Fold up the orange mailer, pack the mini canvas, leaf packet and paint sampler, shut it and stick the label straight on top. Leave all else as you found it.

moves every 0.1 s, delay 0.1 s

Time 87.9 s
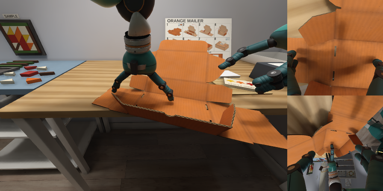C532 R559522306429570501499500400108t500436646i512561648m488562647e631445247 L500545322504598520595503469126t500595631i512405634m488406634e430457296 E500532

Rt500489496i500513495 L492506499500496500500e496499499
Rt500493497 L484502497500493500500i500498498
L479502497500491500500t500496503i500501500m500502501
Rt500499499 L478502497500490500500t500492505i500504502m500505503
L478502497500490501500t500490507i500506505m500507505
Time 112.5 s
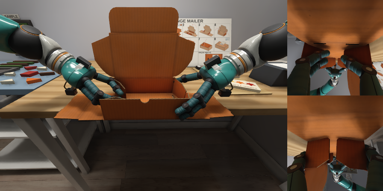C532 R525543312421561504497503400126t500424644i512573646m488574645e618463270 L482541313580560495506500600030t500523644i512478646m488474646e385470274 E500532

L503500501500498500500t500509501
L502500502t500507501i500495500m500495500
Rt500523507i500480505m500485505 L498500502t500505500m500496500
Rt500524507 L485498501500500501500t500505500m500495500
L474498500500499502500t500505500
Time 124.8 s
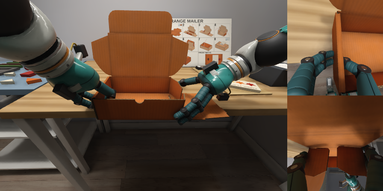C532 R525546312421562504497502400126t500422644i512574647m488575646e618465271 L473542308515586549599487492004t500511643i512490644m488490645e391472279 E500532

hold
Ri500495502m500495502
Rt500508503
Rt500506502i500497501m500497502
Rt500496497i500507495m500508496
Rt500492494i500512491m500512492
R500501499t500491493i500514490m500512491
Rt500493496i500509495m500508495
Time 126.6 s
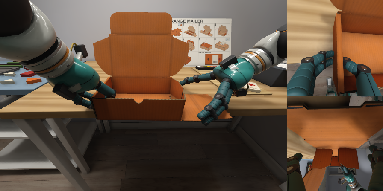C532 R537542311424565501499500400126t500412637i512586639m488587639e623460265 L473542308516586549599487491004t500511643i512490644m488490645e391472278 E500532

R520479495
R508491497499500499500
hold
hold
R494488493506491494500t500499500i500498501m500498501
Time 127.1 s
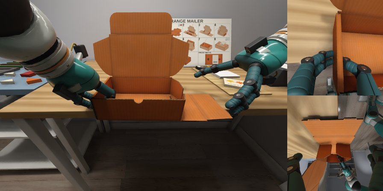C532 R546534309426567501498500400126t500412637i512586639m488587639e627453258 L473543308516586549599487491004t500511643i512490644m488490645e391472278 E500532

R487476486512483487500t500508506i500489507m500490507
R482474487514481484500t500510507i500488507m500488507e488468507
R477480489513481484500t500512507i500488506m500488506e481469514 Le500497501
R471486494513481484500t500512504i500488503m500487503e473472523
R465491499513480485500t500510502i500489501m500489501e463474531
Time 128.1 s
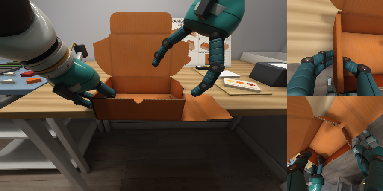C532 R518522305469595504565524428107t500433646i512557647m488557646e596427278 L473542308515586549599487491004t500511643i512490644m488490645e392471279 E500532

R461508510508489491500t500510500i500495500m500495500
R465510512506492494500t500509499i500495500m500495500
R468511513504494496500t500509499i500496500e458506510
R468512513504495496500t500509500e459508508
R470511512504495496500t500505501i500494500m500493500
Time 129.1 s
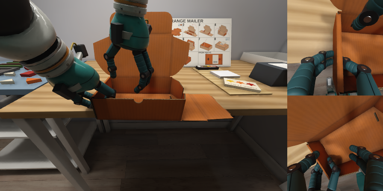C532 R490530315487598515585519452071t500454645i512542647m488542646e558430289 L473542308515586549599487491004t500511643i512490644m488490645e391471279 E500532

Rt500497500
R497500501m500502500
R489500505500502500500
R483502508i500501500
R485506507500502500500
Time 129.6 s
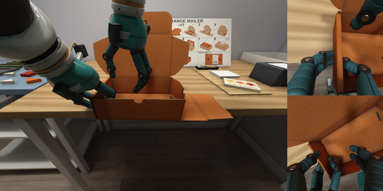C532 R488530316487598516585519451072t500455645i512544647m488544646e556430290 L473542308515586549599487491004t500511643i512490644m488490645e391471279 E500532

R492508504
R499508501
R502508501
R504509500 L500501500
R505512500 L500502500
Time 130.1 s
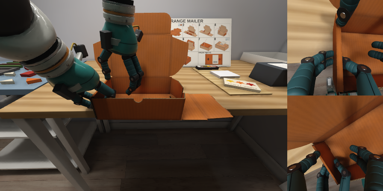C532 R484533318486598516584520449073t500454645i512544647m488544646e552434291 L473542308515586549599487491004t500511643i512490645m488490645e391471279 E500532

R506514500
R507516501t500502501 L500502501
R507518501
R508520502t500505502 L500502501
Rt500506502
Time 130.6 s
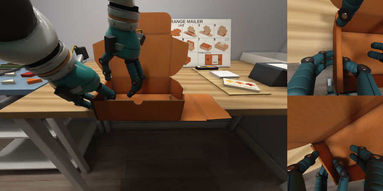C532 R484535318482597518584525451077t500450644i512544647m488544646e554434292 L472543308515586550599487491004t500511643i512490645m488490645e391471279 E500532

Rt500508502
Rt500510502
Rt500511503
R506513503t500505503i500507500m500507500 Lt500484492i500511495m500510496
R506501503t500501503i500510500m500510500 Lt500496498i500503499m500503499
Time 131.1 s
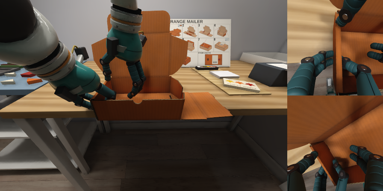C532 R485535318480596519584527452078t500449645i512544647m488544646e555434292 L472544308515585550599487492004t500511643i512490644m488490645e391472279 E500532

R510489501 Lt500501500i500499500m500499500
R522480494495504497500t500500502 Lt500502500i500498500m500498500
R536475484495506501500t500497499e536475489 L501500501499500500500t500503500i500496500m500497500
R550478477495507504500t500496498 L505498502498500503500t500505500i500494500m500493500
R557483475493508506500 L507496504497501505500t500517501i500483502m500482501
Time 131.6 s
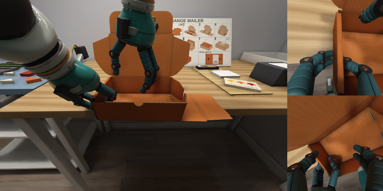C532 R495527314484598515581522446088t500448648i512554647m488554646e564427288 L473543308516586549599487491010t500514644i512488644m488488645e392471279 E500532

R563489480490511510500t500498499 L509496505496502506500t500524502i500477502m500476502
R564494485488515513500e583511468 L509497505496501506500t500528501i500472501m500473501
R563501492486519516500e579522462 L508497504496501506500t500527500i500472500m500473500
R560506497484521518500e571530458 L508496504496501506500t500518500i500480500
R555511497484522519500e560534456 L508498503495501507500
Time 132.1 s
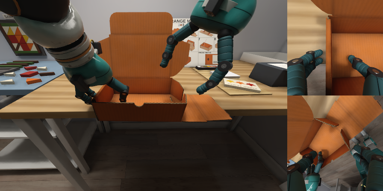C532 R527522304465594503559525424092t500445646i512554647m488554646e606429272 L477542310507590543599497490071t500545646i512457647m488457647e400468285 E500532

R547511494485522520500e548531456 L507498504496502506500
R537514488486521521500e538528458 L505505503498501504500m500498500
R529516484487521522500e529525462 L503511501499500502500
R525519481487522522500e522523466 L500516500
R524522479489521522500e518518468 L500513500
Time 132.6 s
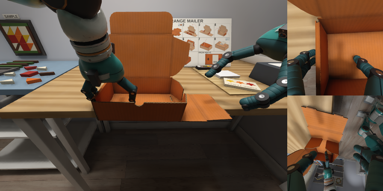C532 R550528298431573500514514402092t500445646i512554647m488554646e631445249 L480543312499593538599505488092t500555646i512446647m488446646e408468289 E500532

R526531475492518521500e514520475 L498511500
R527538475495515518500e510525483 Lt500502500
R523543478499511515500 Le504503502
R514543483501507512500 Lt500502501
R501535492502504509500 Lt500502501
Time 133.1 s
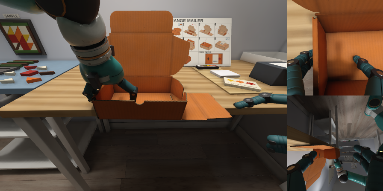C532 R562544285412544518480500402092t500445646i512554647m488554646e637457238 L480544312503593538599502488091t500554645i512446647m488446646e406469289 E500532

R486527498501501506500
R475512503501500503500 Lt500503501
R471502504
R481499502
hold
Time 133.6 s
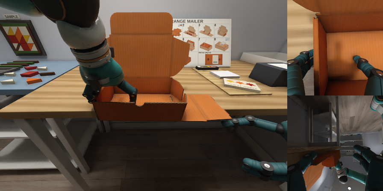C532 R554555284409534522476500403092t500445646i512554647m488554646e636471243 L480544312503593538599502488091t500555645i512446647m488446646e406469288 E500532

Lt500503501
hold
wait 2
R500499502 Lt500504500
hold
hold
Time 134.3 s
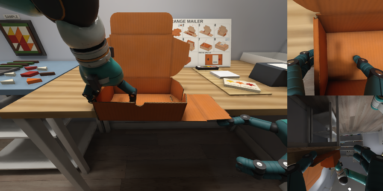C532 R553555284409535522476500403092t500445646i512554647m488554646e635471243 L480544312503593538599502488092t500555646i512446647m488446646e406469288 E500532

R501497502t500501500i500499500m500499500
R501481503502499497500t500510500i500491500m500490500 Lt500504500
R501464505504497493500t500512500i500488500m500488500
R500462509509493490500i500488500m500488500
R497470511514489489500t500506500i500488500m500488500
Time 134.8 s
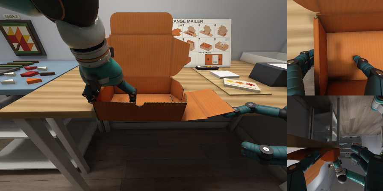C532 R553544286411540521480506402073t500454646i512545647m488545646e637463240 L480544312503593538599502488092t500555646i512446647m488446646e406469288 E500532

R496479512516487490500t500503500i500488500m500488500 Lt500504500
R495484511517487491500t500504500i500488500m500488500
R494487512517487492500t500508500i500488500m500488500
R492487512517486492500t500512500i500488500m500488500
R491488513518486492500t500512500i500489500m500489500
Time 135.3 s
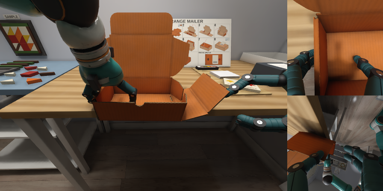C532 R551535291415551514507538408046t500465646i512528647m488528647e636454240 L480544312503593538599502488092t500555645i512446647m488446646e406469288 E500532

R490489514518486493500t500512500i500494500m500495500
R490490515517485493500t500505500i500496500m500496500
R489491515517485494500t500505500
R489492515517485494500t500503499i500495499m500496499e493495515
R488492514516485494500t500508497i500492497m500492497
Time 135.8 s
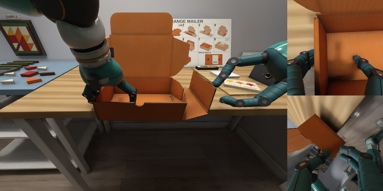C532 R545529299419558509537562431022t500480645i512519647m488519647e634452246 L480544312503593538599502488092t500555645i512446647m488446646e406469288 E500532

R488492514516485494500t500499501i500501500m500500501 Lt500505501
R487494514517484494500t500496502i500503501m500502501
R486495515517485495500
R485496515517486496500t500498501m500502500 L500510500
R484496514518486497500 Lt500505500
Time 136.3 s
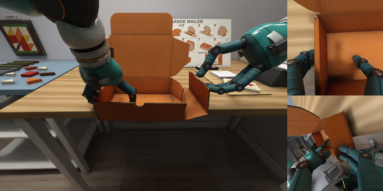C532 R538526306424564505560574468021t500480645i512518647m488519647e629451255 L480544312503592538599502488092t500555646i512446647m488446646e406469288 E500532

R484496513517487497500
R490498509510492498500m500499500 Lt500505499
Rm500498500
hold
R501501501500500500500
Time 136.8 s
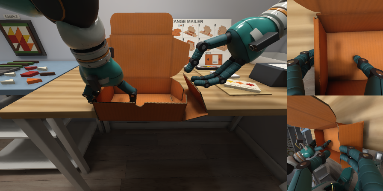C532 R533524310425566506566575493022t500480646i512518647m488520647e626452260 L480544312503593538599502488092t500555645i512446647m488446646e406469288 E500532

Rm500498500
Ri500501500m500499500
R501497500494507500500t500494500i500507500m500506500
R504492500485516500500m500507500
R505491500479522500500m500507500e498481497
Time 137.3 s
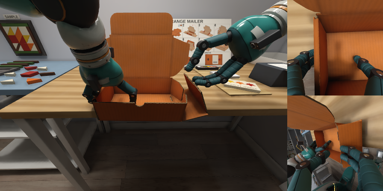C532 R534523310426567507565574483027t500477646i512522647m488522647e626451260 L480544312503593538599502488092t500555645i512446647m488446646e406469288 E500532

R503495500478524500500m500504500e496480499
R502499500478523499500m500502500
R502500500478523499500m500499500
R502502500477524500500 Lt500505501
R502500500477524500500
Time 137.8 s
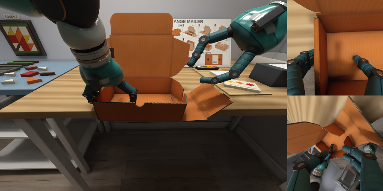C532 R536521310431572511546555430035t500474646i512525647m488527647e624441259 L480544312503592538599502488092t500555645i512446647m488446646e406469288 E500532

R502500500477523499500
R501500500478523499500
R502500501478523499500
R502500501477523499500
R502501501483518500500e495495503
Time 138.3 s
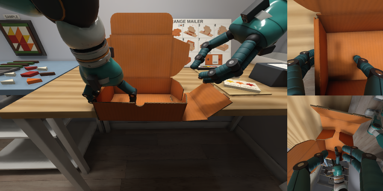C532 R537521309438578509508517402034t500474646i512525647m488526647e619433262 L480544312503592538599502488092t500555646i512446647m488446646e406469288 E500532

R501501501493508500500
hold
hold
R500503501t500501500i500499500m500499500 Lt500505499
R500517504499500497500m500498500
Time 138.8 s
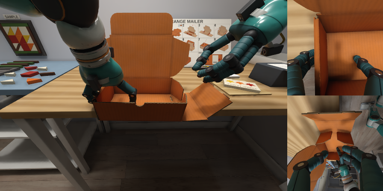C532 R537521309439579508496507400034t500474646i512525647m488526647e617431262 L480544312503592538599502488092t500555646i512446647m488446646e406469288 E500532

R500532506498500494500 Lt500505499
R498537505498500493500i500499500
R495532504499500494500
R488523503500499495500 L500509499
R481513502500498497500 Lt500505501
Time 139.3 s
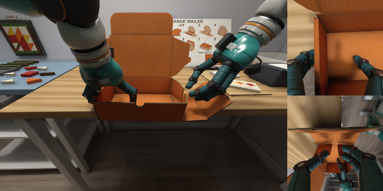C532 R536537311447585506498505400032t500475646i512524647m488524647e609434272 L480544312503593538599502488093t500556645i512446647m488446646e406469288 E500532

R477506502500497499500
R475503502500497500500
R477501503500497500500
R479500503501498501500
R480500502
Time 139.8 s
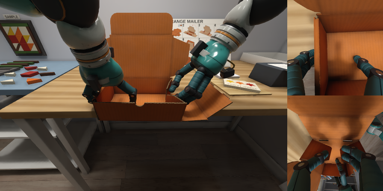C532 R524539312449586503503505400032t500475646i512524647m488524647e598434281 L480544312503592538599502488092t500555646i512446647m488446646e406469288 E500532

R481500501501499501500
R488500502
hold
Rm500501500
hold
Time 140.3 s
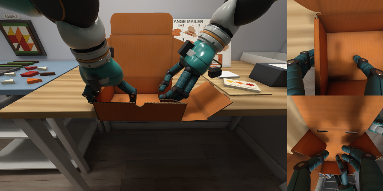C532 R517539312448585504504507400031t500475646i512524647m488523647e592434284 L480544312503592538599502488092t500555646i512446647m488446646e406469288 E500532

Rt500496500i500504500m500505500
Rt500486500i500512500m500515500
R501500500t500481499i500514500m500520499 Lt500505499
Rt500481499m500519499
Rt500487499m500514499
Rt500492499 Lt500505500
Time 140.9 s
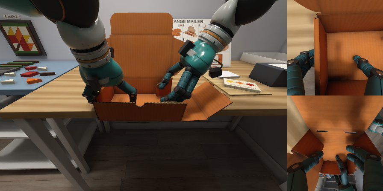C532 R517539312447585504504507400061t500459645i512536647m488539646e592434283 L480544312503592538599502488092t500555645i512446647m488446646e406469288 E500532

Rt500498500i500499500m500503500
Rt500512500i500492499m500491500
Rt500525497i500484497m500481498
Rt500532493i500477494m500474496
R508500500t500529491i500478494m500475495 Lt500505501
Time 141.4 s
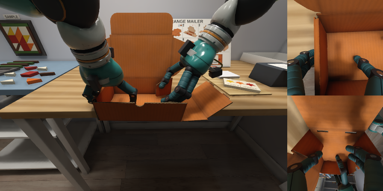C532 R517539312448585504504507400052t500465644i512531646m488537646e592434283 L480544312503592538599502488093t500556645i512446647m488446646e406469288 E500532

R520499500499502500500t500514497i500491499m500486498
R529497500499503501500t500498503i500504503m500499502
R533495500499503502500t500486506i500512504m500509503
R535489499499503504500t500481506i500515504m500514504 L500510500499500504500
R536481498499503506500t500485504i500512502m500512502 Lt500505500
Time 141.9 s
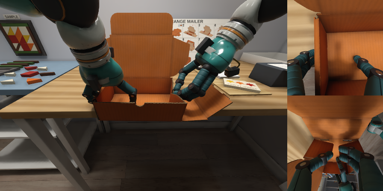C532 R528537311446584505501506400017t500484641i512519644m488519644e603435277 L480544312503592538599502488092t500555646i512446647m488446646e406469288 E500532

R535473495500503509500t500489502i500509501m500509501
R532467491500503511500t500493501i500506501m500506501
R522474492500502509500
R510489497500501504500i500502500
Rm500501500
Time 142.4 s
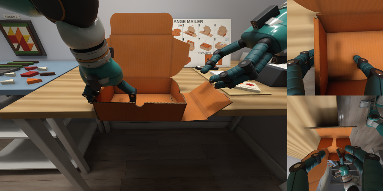C532 R545523308434575508494505400049t500467645i512532647m488532647e624438256 L480544312503593538599502487092t500555646i512446647m488446646e406469288 E500532

hold
R500501501
hold
R503502496500500501500t500495500i500505500m500505500 Lt500505499
R513508478499502506500t500487500i500513500m500513500
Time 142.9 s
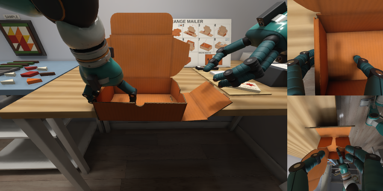C532 R545522307434574508494505400050t500466645i512533647m488533647e625438255 L480544312503593538599501487092t500555646i512446647m488446646e406469288 E500532

R524515461498505512500t500480500i500520500m500520500
R528522455498506515500
R525528460499507516500 L500509499
R516534473501507515500
R510538484502506514500 Lt500505501
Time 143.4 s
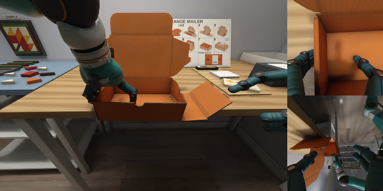C532 R556533287418556515482500402090t500446646i512553647m488553647e636447236 L480545312503593538599502488092t500555645i512446647m488446646e406469288 E500532

R504540490503505514500t500499500
R495543496503503512500e496542523 Lt500504501
R484540500502501510500e493543525
R473526502e492533520
R467511502501500502500e493522514
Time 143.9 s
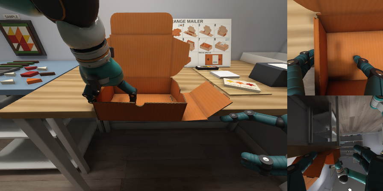C532 R552553284409535522476499403092t500445646i512554647m488554647e635466244 L480544312503593538599502488092t500555646i512446647m488446646e406469288 E500532

R465503502
R470502502
R483500502
hold
hold
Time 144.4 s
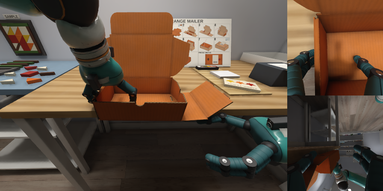C532 R537554285409534522476500403092t500445646i512554647m488554647e632475249 L480544312503593538599501487092t500555646i512446647m488446646e406469288 E500532

hold
R501501501
hold
R501502501
Lt500505500
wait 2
R501490502499500499500t500507500i500494500m500495500
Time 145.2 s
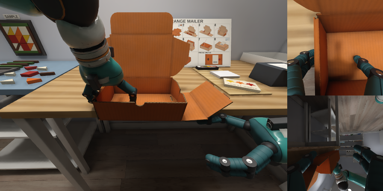C532 R538554285409534523476500403092t500445646i512554647m488554647e632475249 L480544312503593538599502488092t500555646i512446647m488446646e406469288 E500532

R501481503500500498500t500513500i500488500m500489500
R502482505503498496500i500488500m500488500
R501487506506495494500i500488500m500488500
R500490508510492492500t500504500i500488500m500488500
R500491510514491491500t500504500i500488500m500488500
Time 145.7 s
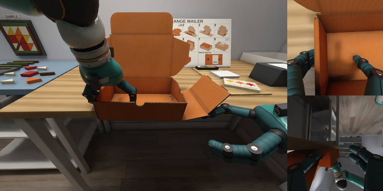C532 R538547286410539521480506402068t500457646i512541647m488542647e633467249 L480544312503593538599502488092t500555646i512446647m488446646e406469288 E500532

R500493512517488490500t500505500i500495500m500495500
R499494514520485489500t500504500i500496500m500495500
R498495516522482489500t500505500
R498495517523481489500t500501500i500499500m500499500e489484518
R497495519524479490500t500505499i500495499m500495499
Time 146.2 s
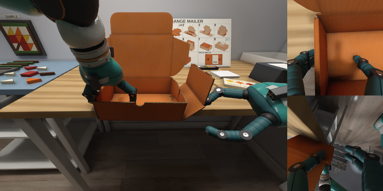C532 R538544292415550514509540409047t500467645i512531647m488531647e631460253 L480544312503593538599502488092t500555646i512446647m488446646e406469288 E500532

R496495520525478490500t500510498i500490498m500490498
R495495520527477490500t500499501i500499500m500499500 Lt500504499
R494496519525478491500i500503501m500503501
R496498512515487494500t500491503m500505501
R498499505505496498500t500492502 Lt500504500
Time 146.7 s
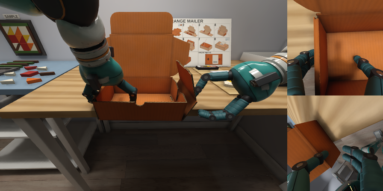C532 R537541302421561506550570448036t500474644i512527646m488527646e624454262 L480544312503593538599502488093t500556645i512446647m488446646e406469288 E500532

Rt500493501
Rt500494501 Lt500504501
Rt500495501
R500501500500500500500
Rt500496500
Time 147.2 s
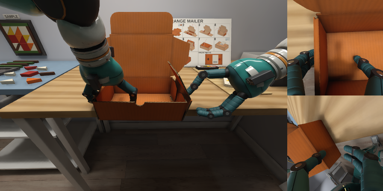C532 R536541303422562506553571454044t500468646i512529647m488529647e624453263 L480544312503593538599502488093t500555645i512446647m488446646e406469288 E500532

R500500501501499500500t500501500i500497500m500497500
R497497506509493498500t500512500i500489500m500489500
R494492512520486495500t500507498i500496499m500495499
R491487514526483494500t500517495i500487497m500487497 Lt500504501
R490484513527483494500t500525489i500479493m500479493
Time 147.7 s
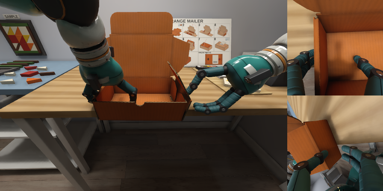C532 R535539306423564507559575471029t500477645i512523647m488523647e623452264 L480544312503593538599502488092t500555645i512446647m488446646e406469288 E500532

R488485510523487495500t500525489i500477492m500478492
R487487506518492496500t500516493i500484494m500484494
R487492502513497496500t500480510i500512505m500512505
R489497500508500497500t500480510
R491502499506501495500m500512505
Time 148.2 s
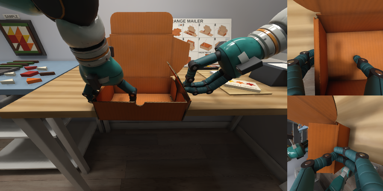C532 R529532310427566518568572514000t500497638i512506642m488507642e620447266 L480544312503593538599501487092t500555646i512446647m488446646e406469288 E500532

R492505497506502492500t500489504
R495504499504502493500 Lt500505499
Rt500495501
hold
Rt500499500
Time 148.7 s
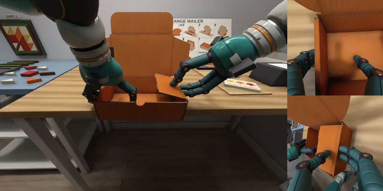C532 R526533309434571525575563519023t500478646i512518646m488519647e612437271 L480544312503593538599502488093t500556645i512446647m488446646e406469288 E500532

Rt500501500
R499503498501501497500t500501500
R496507492505504492500t500501500
R495509489507506486500t500502500e449467522 Lt500504501
R496510491506507483500t500503499i500501500e445472521
